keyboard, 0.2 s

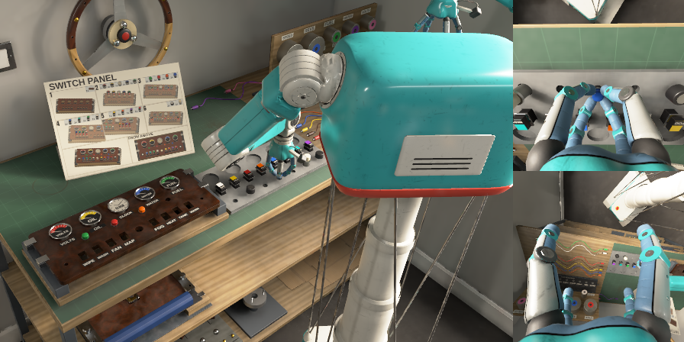R 536 637 1439, 0 100 0, -100 0 -9, 126, tips 0 -73 123, 72 0 123, 0 72 123, -72 0 123. L 136 1073 1362, 1 100 0, -8 0 -100, 13, tips 0 13 124, 15 0 124, 0 -13 125, -13 0 124. Base. Camera 1111, 4 62 79, 100 -6 0

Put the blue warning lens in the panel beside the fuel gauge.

L> r3 w1 x13 thumb 0 -4 -2 index -4 0 -3 middle 0 6 -4 ring 3 0 -3
